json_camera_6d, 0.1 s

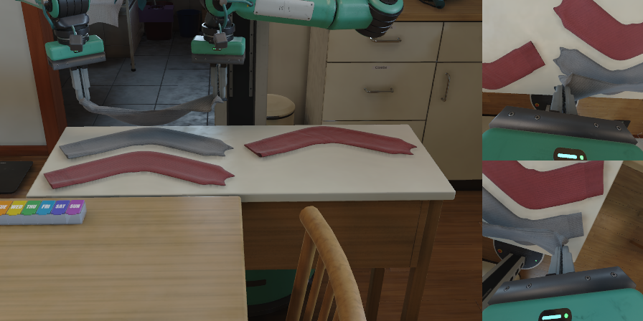R -348 -145 1214, 1 87 49, -86 26 -43, 3. L -49 -153 1233, -1 88 48, -100 -5 8, 3. Base. Camera 1377, 1 -88 -48
{"right": {"position": [-0.348, -0.145, 1.214], "rotation": [0.504, 0.417, -0.757, -0.864, 0.258, -0.433], "gripper": 0.003}, "left": {"position": [-0.049, -0.153, 1.233], "rotation": [-0.095, 0.472, -0.876, -0.995, -0.052, 0.080], "gripper": 0.003}, "base": [0.000, 0.000, 0.000]}

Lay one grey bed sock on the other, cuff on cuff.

{"right": {"position": [-0.374, -0.117, 1.221], "rotation": [0.504, 0.417, -0.757, -0.864, 0.256, -0.434], "gripper": 0.002}, "left": {"position": [-0.075, -0.125, 1.240], "rotation": [-0.094, 0.471, -0.877, -0.995, -0.058, 0.076], "gripper": 0.000}, "base": [0.000, 0.000, -0.001]}
